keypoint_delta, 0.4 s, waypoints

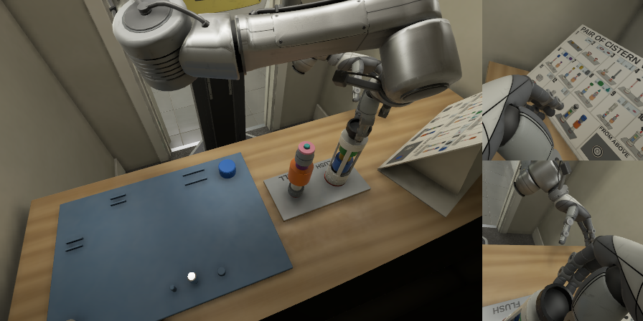R 246 389 391, -1 100 -1, 42 2 91, 42, tips 13 17 134, 26 76 135, 7 75 135, -11 45 61. L 376 467 602, 23 46 -86, -97 0 -26, 104, tips 9 10 133, 25 -112 135, 6 -113 135, -11 -113 131. Base. Camera 600, -3 79 61, 100 3 0

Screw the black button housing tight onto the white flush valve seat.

R497501500483501543521499459t500517498i499492499m500493497r500501499 L500500501500500499500500499i500500500m500500500 B500500500
